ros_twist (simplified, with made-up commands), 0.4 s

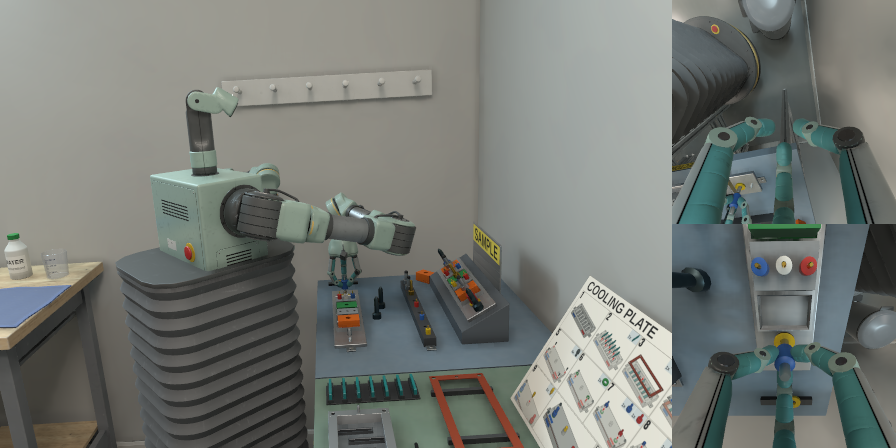R 439 -30 909, 1 0 -100, -35 94 0, 15, tips 0 -15 146, 14 9 145, -13 8 146. L 379 262 984, 0 0 -100, 39 92 0, 23, tips 0 20 147, 17 -10 147, -17 -10 146. Base. Camera -593 -1238 1502, 62 74 -25, 76 -65 -6

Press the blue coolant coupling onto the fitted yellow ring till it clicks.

right_twist: {linear: {x: 0.000, y: 0.001, z: -0.016}, angular: {x: 0.00, y: 0.00, z: 0.00}}
right_gripper: {position: 0.024}
right_thumb: {thumb_x: 0.000, thumb_y: 0.000, thumb_z: 0.000}
right_index: {index_x: 0.000, index_y: 0.000, index_z: 0.000}
right_middle: {middle_x: 0.000, middle_y: 0.000, middle_z: 0.000}
left_twist: {linear: {x: 0.000, y: 0.000, z: 0.000}, angular: {x: 0.00, y: 0.00, z: 0.00}}
left_gripper: {position: 0.024}
left_thumb: {thumb_x: 0.000, thumb_y: 0.000, thumb_z: 0.000}
left_index: {index_x: 0.000, index_y: 0.000, index_z: 0.000}
left_middle: {middle_x: 0.000, middle_y: 0.000, middle_z: 0.000}
cmd_vel: {linear: {x: 0.000, y: 0.000}, angular: {z: 0.000}}
